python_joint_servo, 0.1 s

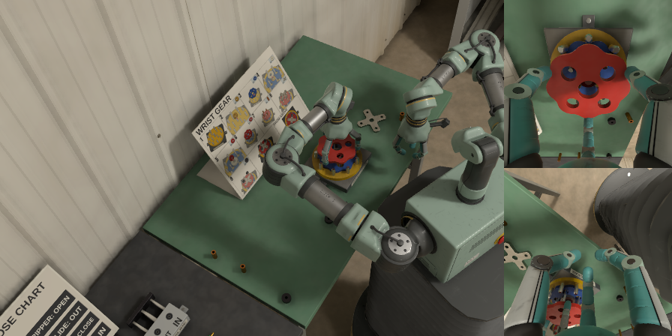R joints 101 32 -84 136 -111 112 127, 320 -111 125, -1 0 -100, -52 86 1, 26, tips 0 -21 147, 18 10 146, -18 10 147. L joints 102 20 -95 98 -113 106 -85, 483 51 109, 0 0 -100, -62 -78 0, 116, tips 0 67 148, 58 -33 148, -56 -31 148. Torso joints 309. Base. Camera -390 770 1676, 51 -24 -82, -56 -82 -11
right.servo_j([1.762, 0.566, -1.461, 2.381, -1.939, 1.946, 2.220])
right.gripper.move(0.026)
right.move_thumb(0.000, -0.021, 0.147)
right.move_index(0.018, 0.010, 0.146)
right.move_middle(-0.018, 0.010, 0.147)
left.servo_j([1.783, 0.353, -1.662, 1.711, -1.968, 1.850, -1.485])
left.gripper.move(0.116)
left.move_thumb(0.000, 0.067, 0.148)
left.move_index(0.058, -0.033, 0.148)
left.move_middle(-0.056, -0.031, 0.148)
torso.move(0.309)
base.move(0.000, 0.000, 0.000)

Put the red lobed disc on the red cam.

right.move_index(0.018, 0.011, 0.147)
right.move_middle(-0.018, 0.011, 0.147)
left.servo_j([1.749, 0.360, -1.674, 1.727, -1.990, 1.821, -1.463])
left.gripper.move(0.102)
left.move_thumb(0.000, 0.051, 0.149)
left.move_index(0.038, -0.019, 0.149)
left.move_middle(-0.038, -0.020, 0.148)
